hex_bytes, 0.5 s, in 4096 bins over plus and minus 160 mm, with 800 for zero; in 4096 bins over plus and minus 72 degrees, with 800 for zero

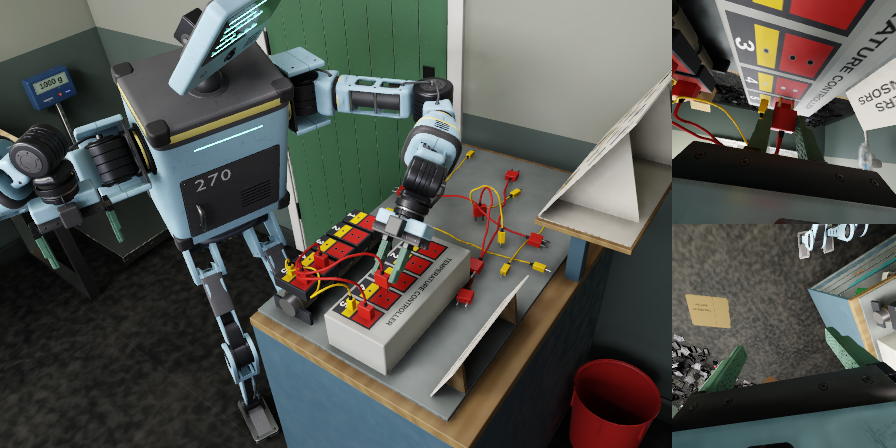R -536 626 822, 0 100 0, 85 0 52, 110. L 13 779 851, -45 71 -55, 77 0 -63, 31. Base. Camera 936, -7 60 80, 99 11 0

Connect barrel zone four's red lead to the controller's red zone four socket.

80080080080080080000084C8098627FE7FD800D6C800800800
